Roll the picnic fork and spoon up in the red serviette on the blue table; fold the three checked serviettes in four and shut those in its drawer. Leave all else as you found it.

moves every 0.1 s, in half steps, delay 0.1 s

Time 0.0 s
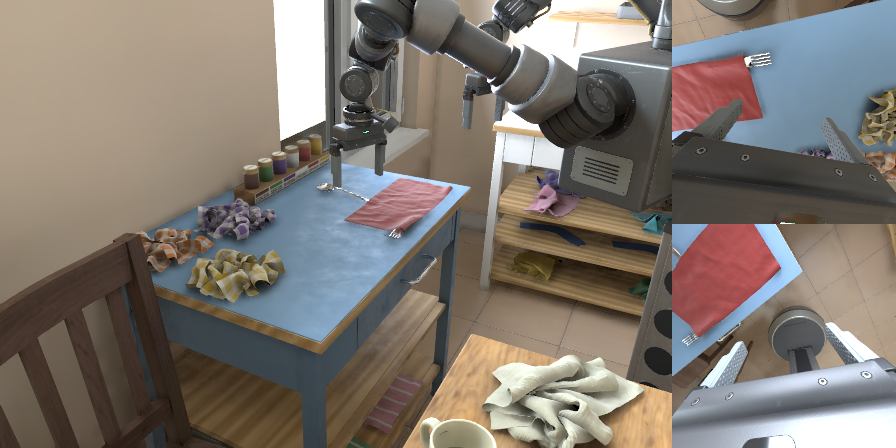C525 R593601616500600500580500560110e652498619 L511616559500600500420500440110e522516505

hold
B497500496
B489500485
B479501470
R506498499 L506496499 B469501455
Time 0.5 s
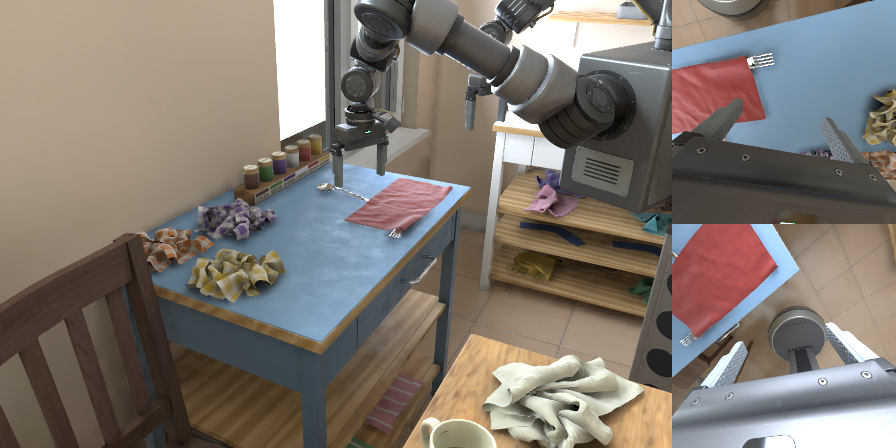C525 R597601616501600500582500557110e654498618 L513617561500600500418500443110e523516505

R510496498 L508494501 B461502445
B455503435
L502498500 B451503429
B449503429
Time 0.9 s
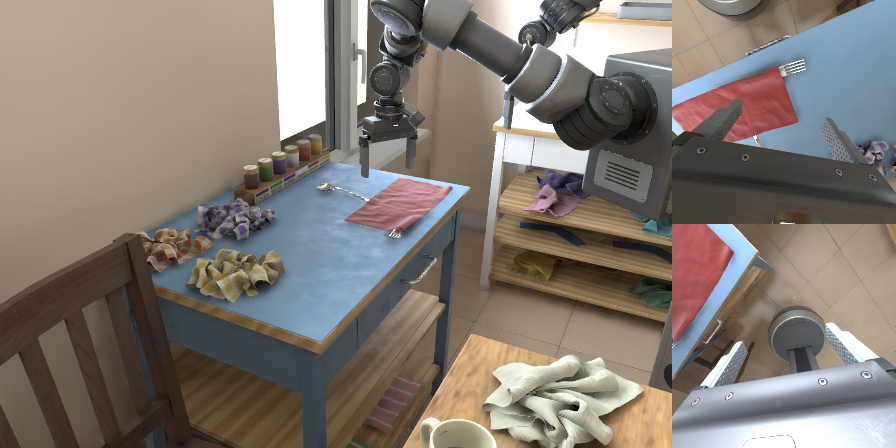C525 R624601612500600500591500542110e677498605 L532616573500600500409500458110e529516516

B449503430
B453503434
B459503442
B466502452
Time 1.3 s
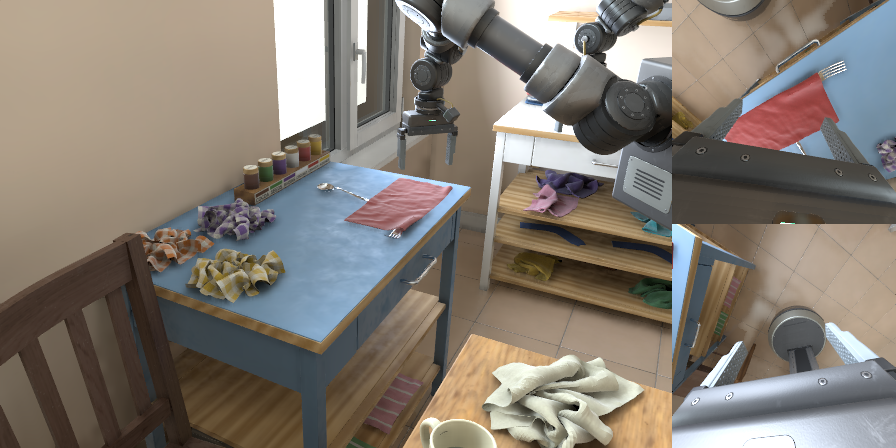C525 R653601600500600500597500522110e705498583 L555616581500600500403500478110e541516527

B474501465
L496502501 B485501480
L496502499
R495502505 L496504501 B500501504
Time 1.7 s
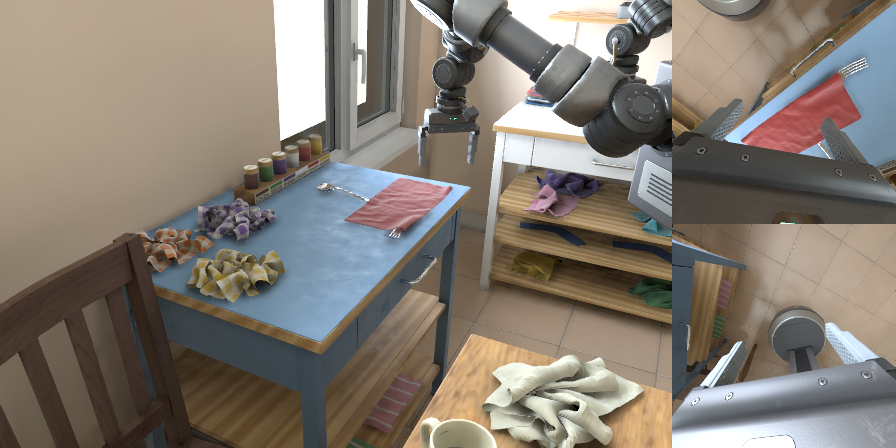C525 R665601593500600500599500513110e717498568 L565616583500600500401500487110e548516531

B501501513
B500501521
L499496496 B500501529
L499496496 B500501538
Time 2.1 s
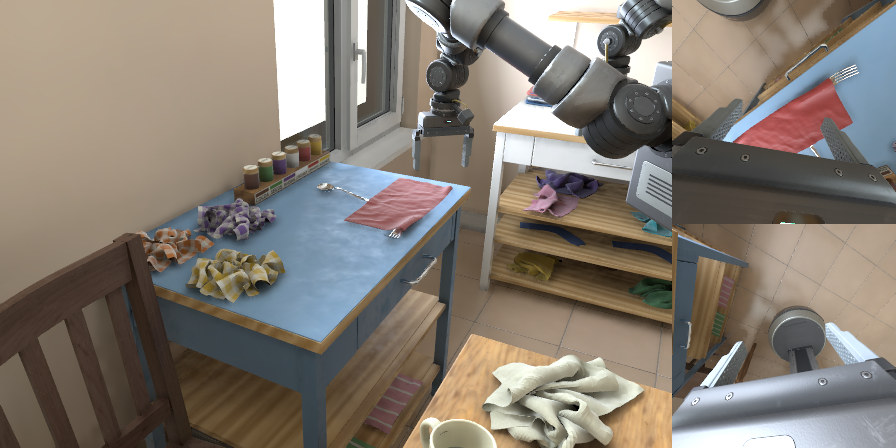C525 R659601593500600500598500518110e714498569 L560617578500600500402500482110e546516526

R498500498 L498500498 B500501545
B500501552
B500501558
L499498496 B500501563
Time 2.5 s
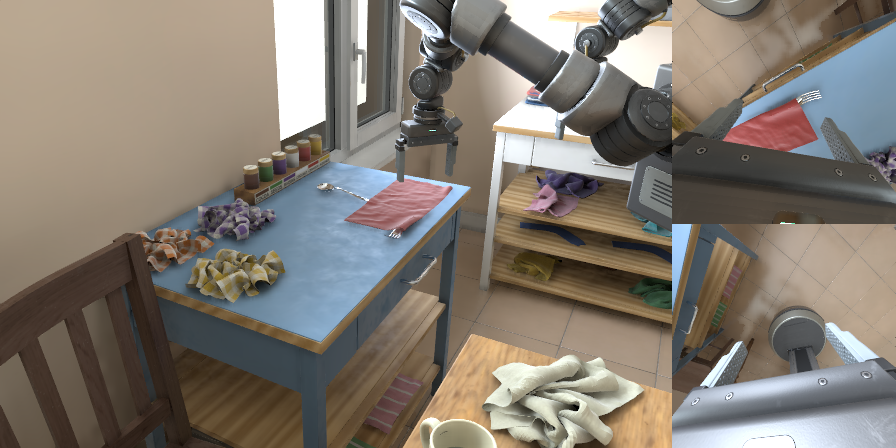C525 R643601588500600500595500532110e702498572 L547616559500600500405500468110e541516507

B499501569
B499501573
R500500498 B500501577
B500501580
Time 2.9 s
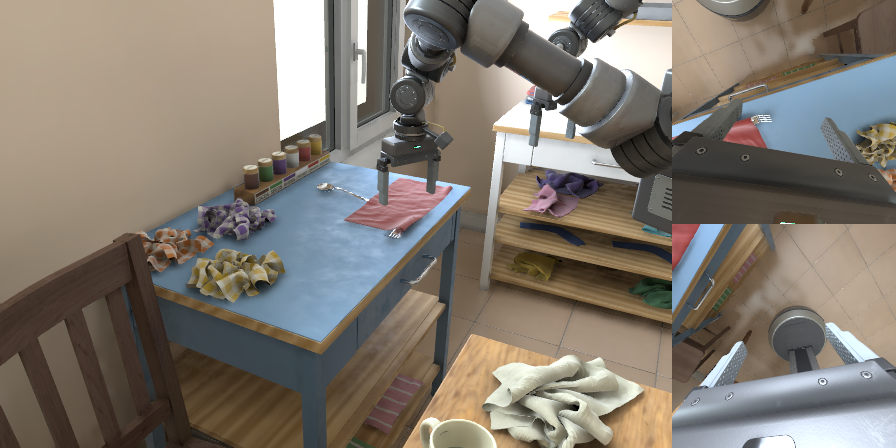C525 R622601576500600500586500551110e683498573 L534616528500600500414500449110e539516477

B499501582
B499501583
B499501583
B499501582
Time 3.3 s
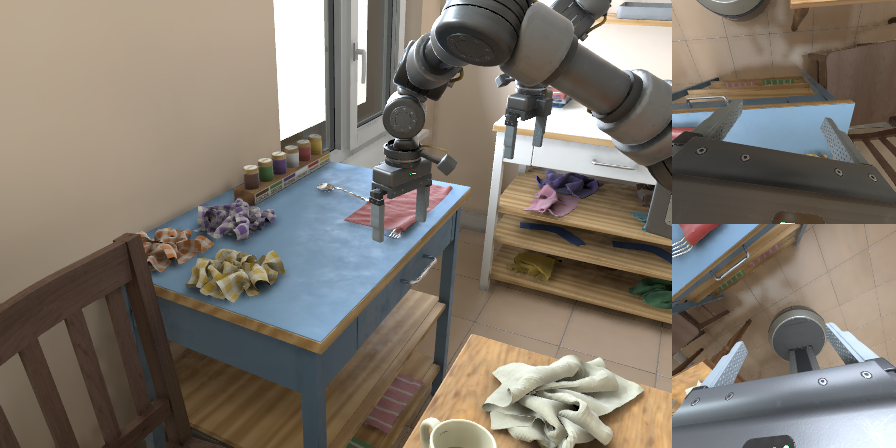C525 R600601558500600500571500571110e661498570 L528616489500600500429500429110e545516441

B499501582
B500501579
B500501575
B499501571
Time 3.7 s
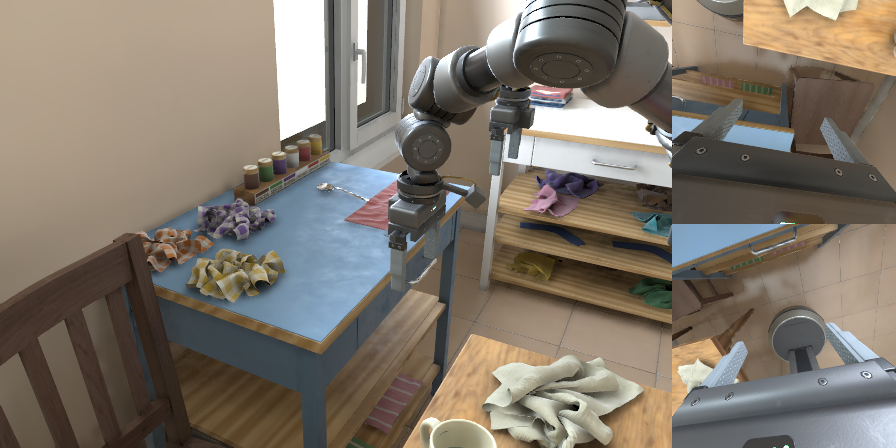C525 R584601535500600500552500586110e640498561 L531616450500600500448500414110e559516408

B499501567
B499501563
B499501557
L500500502 B499501550
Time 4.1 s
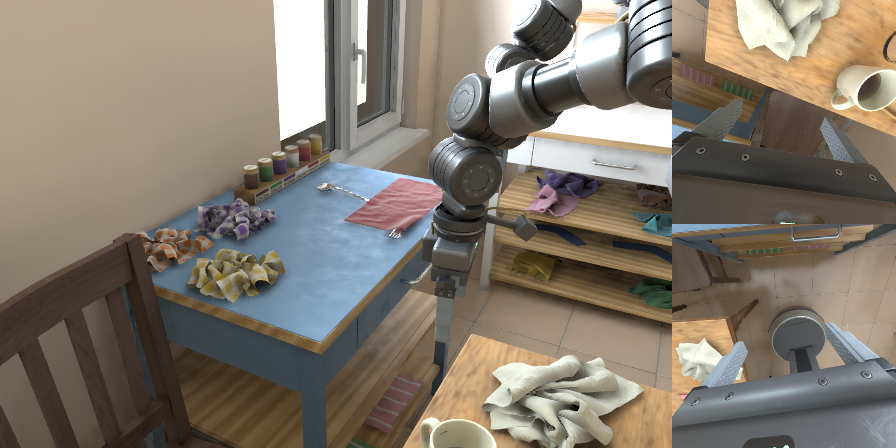C525 R576601514500600500534500594110e624498550 L540616420500600500466500406110e577516384

B499501543
B499501536
R501498504 B499501529
L500500502 B499501520
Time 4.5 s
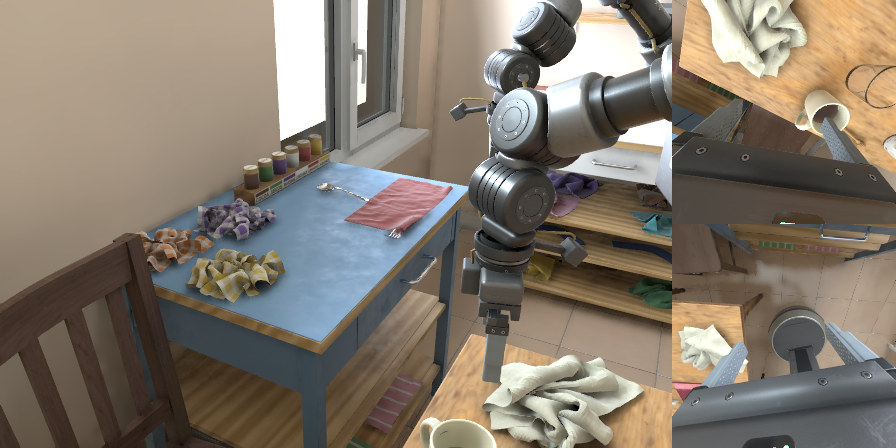C525 R573601500500600500522500598110e616498541 L549616403500600500478500402110e591516370

R500500502 L498500502 B500501511
R501500504 L499498504 B502501503
B509501491
L498500502 B522501476
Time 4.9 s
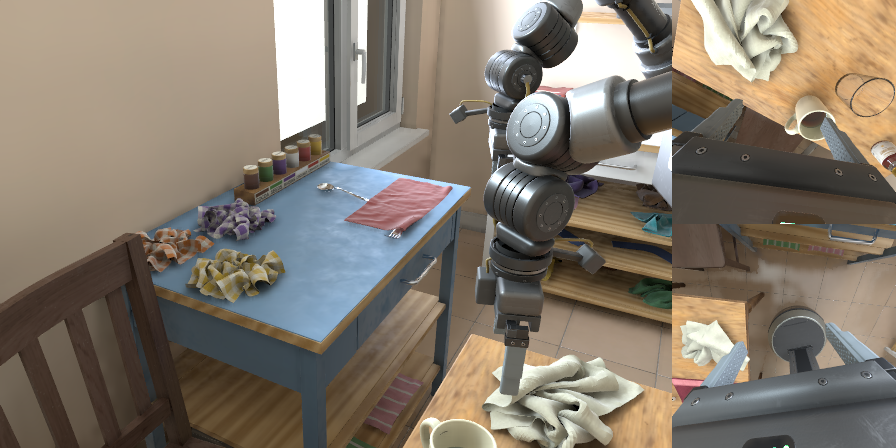C525 R572601497500600500519500598110e613498538 L551616399500600500481500402110e595516366

L494502503 B536500459
R491506505 L489506506 B547498443
B556497434
B560496432
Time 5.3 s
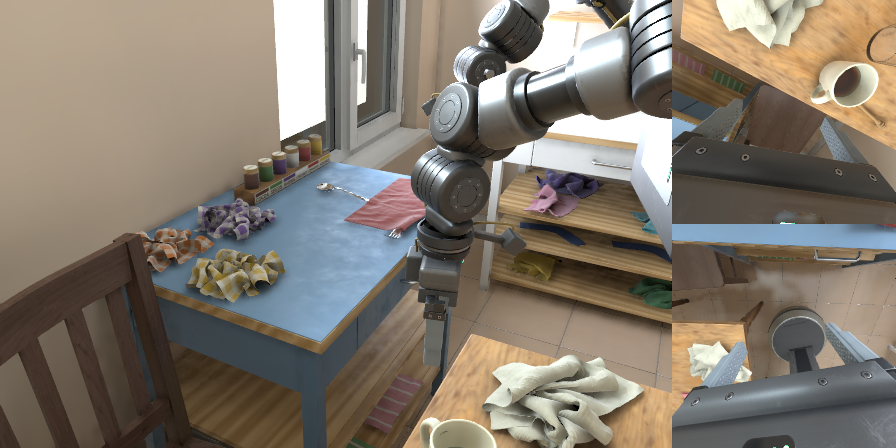C525 R558601511500600500528500596110e604498547 L527616416500600501472500404110e573516377

L503498504 B561495431
L502498502 B558495436
B552496445
L502498498 B542497457
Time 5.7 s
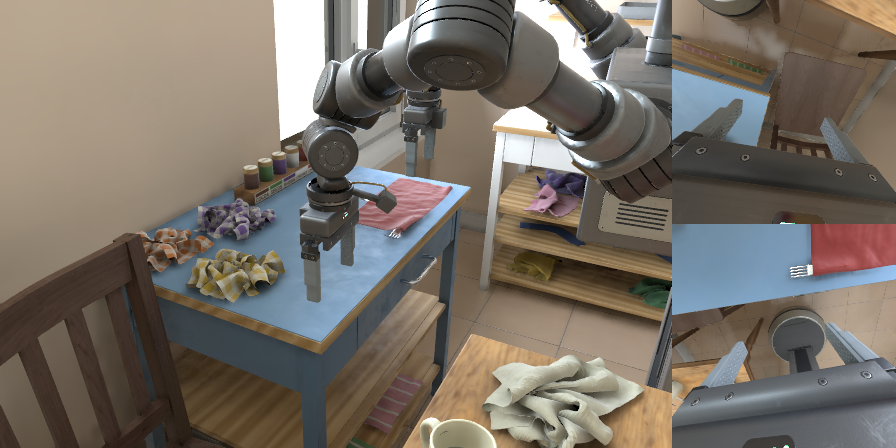C525 R540601541500600500545500589110e593498567 L493616453500600500455500411110e531516406

B530497468
B516498482
R505496495 L507496495
R505496493 L507496493
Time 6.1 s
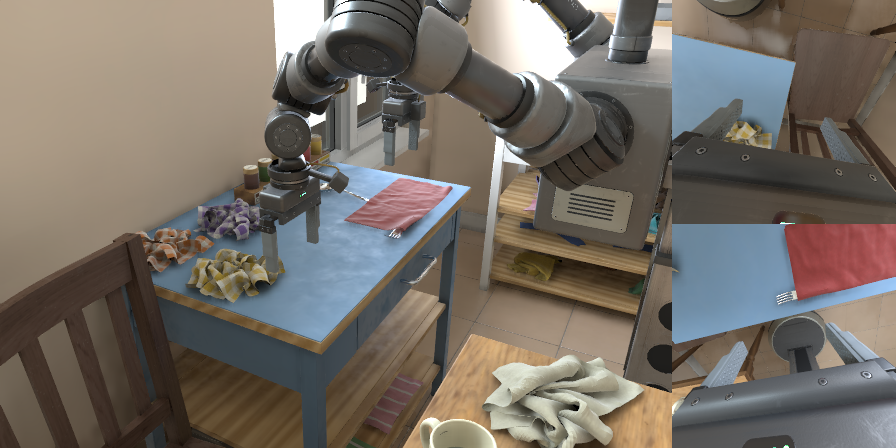C525 R535601555500600500552500585110e588498579 L480617471500600500448500415110e511516424

hold
hold
hold
hold
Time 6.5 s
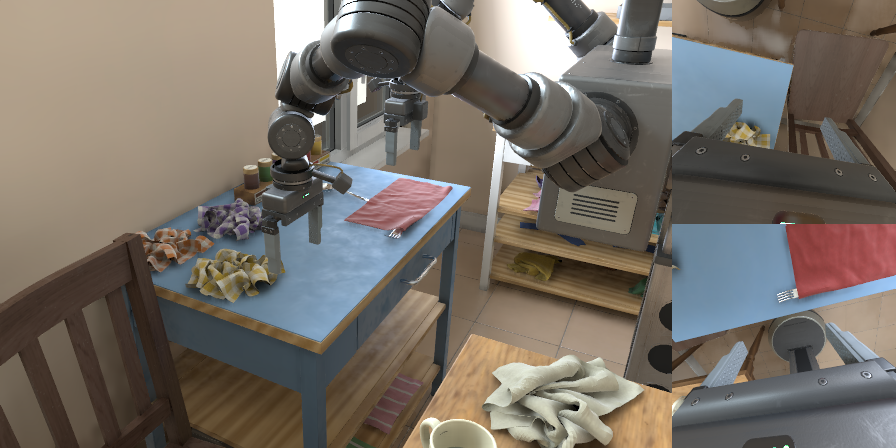C525 R535601553500600500552500586110e588498578 L481616469500600500448500414110e511516423

hold
hold
R500500500
R500500500500500500460 B500500500
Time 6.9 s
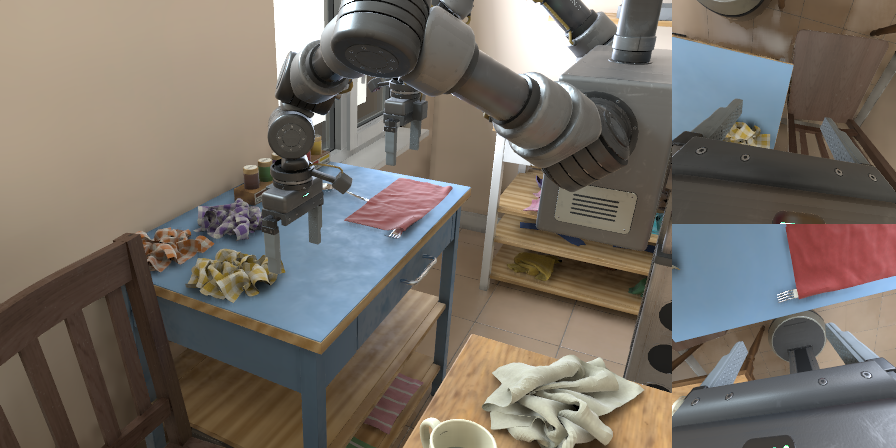C525 R535601553500600500552500586110e588498578 L481616469500600500448500414110e511516423

R500510502500490500460
R501524504500476500460
R499534506500468500460
R497536509500466500462
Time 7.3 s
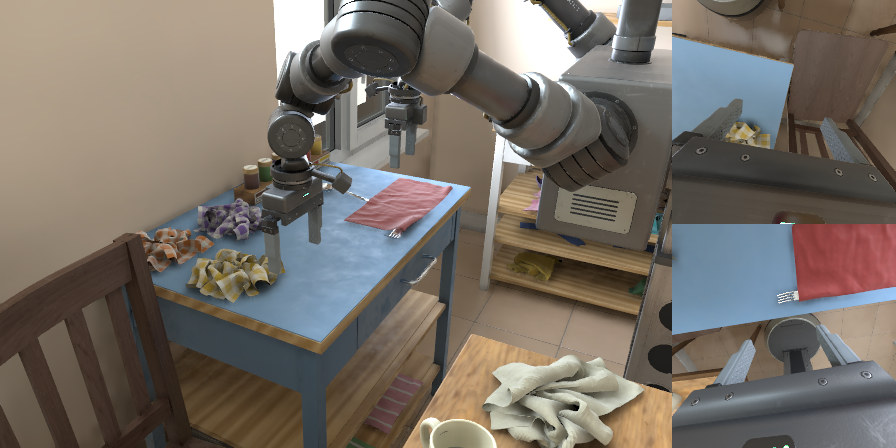C525 R535604554500600500541500591079e587499578 L481616469500600500448500414110e511516423

R499538508500464500500e488510488
R499534506500468500500e494500462
R501520504500480500500e500494458
hold
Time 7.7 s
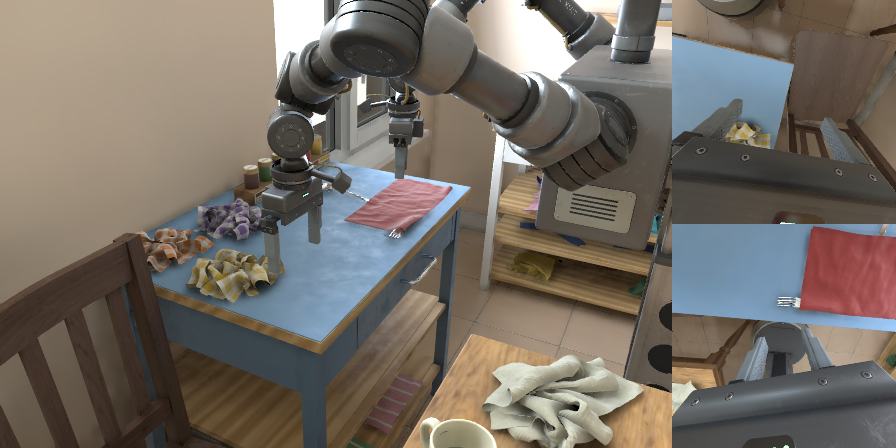C525 R535612555500600500519500598048e584501574 L481616469500600500448500414110e511516423

R500500500
hold
hold
hold
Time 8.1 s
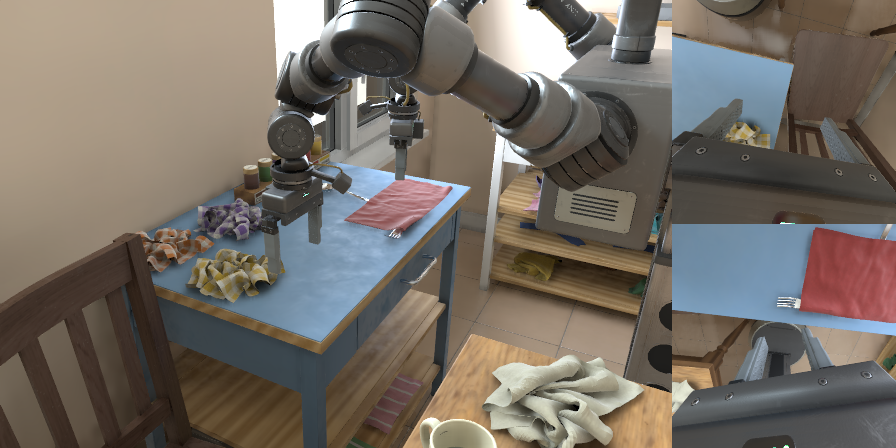C525 R535612555500600500517500598048e584500571 L481616469500600500448500414110e511516423

R500508500500514500500e494510513
R501518504500528500500e486520530
R499522506500534500500e483526537
R499522506500534500500e483528537
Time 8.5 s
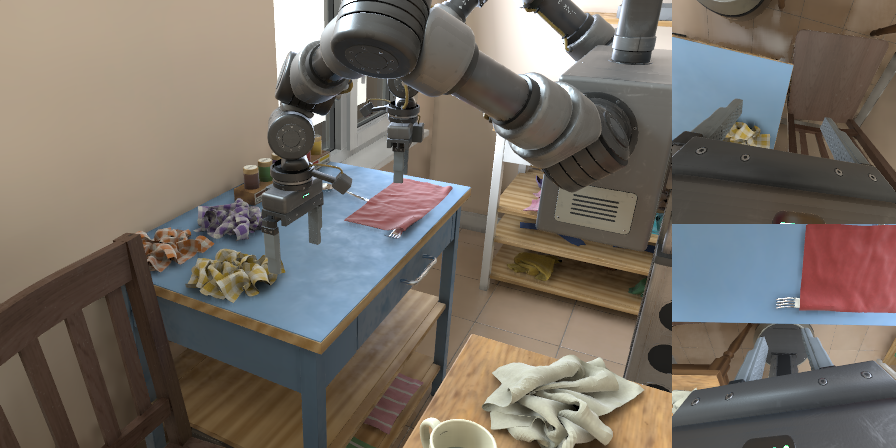C525 R535615556500600500530500595048e583503574 L481616469500600500448500414110e511516423

R499522504500534500500e483530537
R500522502500534500500e483532535
R501522504500534502500e483534535
R499522506500534502500e485534533
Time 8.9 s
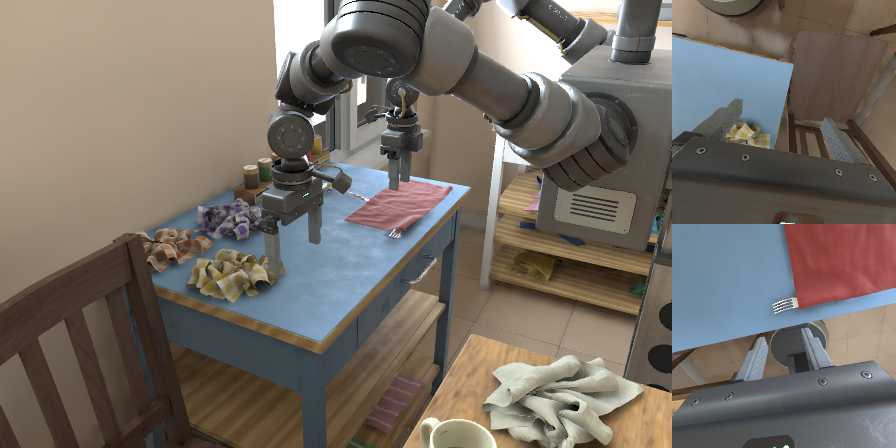C525 R534619556500600500554500584048e579509582 L481616469500600500448500414110e511516423

R499522504500532500500e485530523
R501522504500534500500
R501522504500534500500
R501522504500534500500e489530518
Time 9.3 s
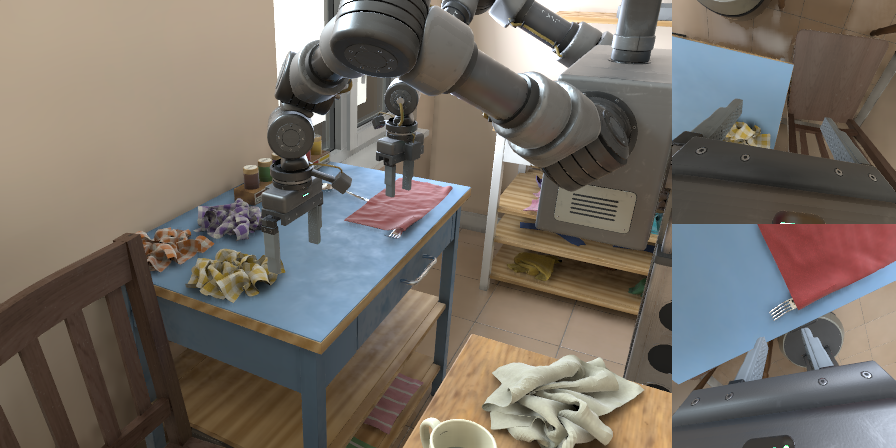C525 R534624558500600500573500568048e576515588 L481616469500600500448500414110e511516423

R499522504500534500500e488536524
R499522504500534500500e489532520
R499522504500532500500
R500522502500532500500
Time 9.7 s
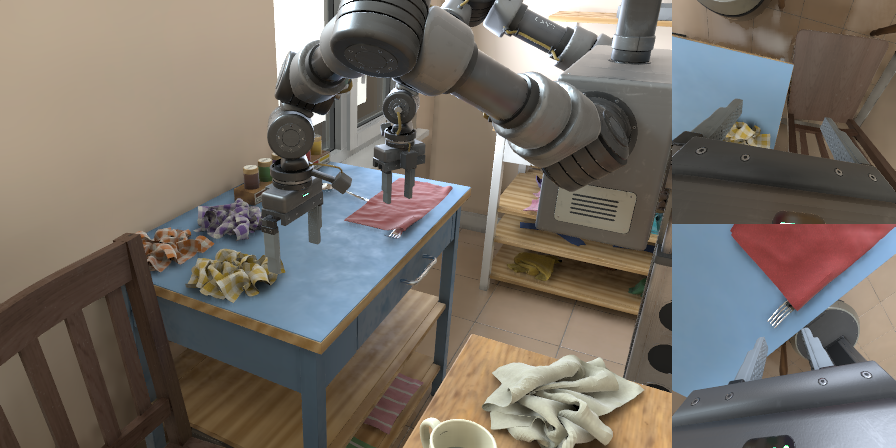C525 R534629559500600500588500547048e574522592 L481616469500600500448500414110e511516423

R501522504500534500500
R501522504500534500500
R499522506500534500500
R499522506500534502500
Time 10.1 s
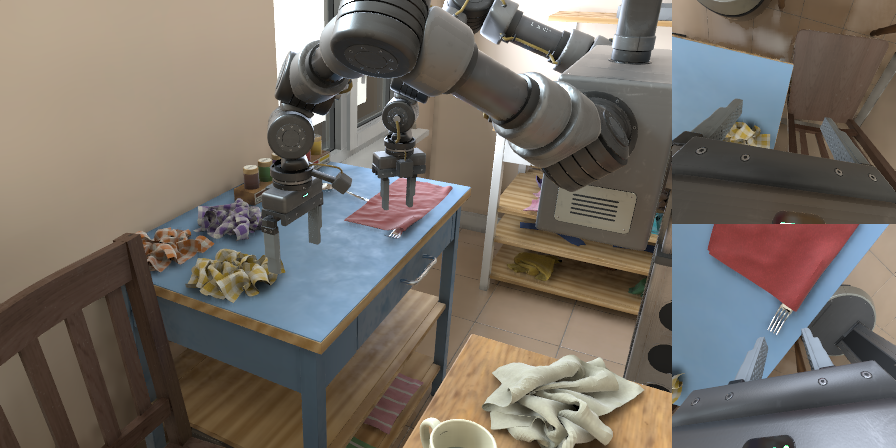C525 R534634559500600500597500524048e572527594 L481616469500600500448500414110e511516423

R501522504500534502500
R501522504500534500500
R499522504500534500500
R499522504500534500500
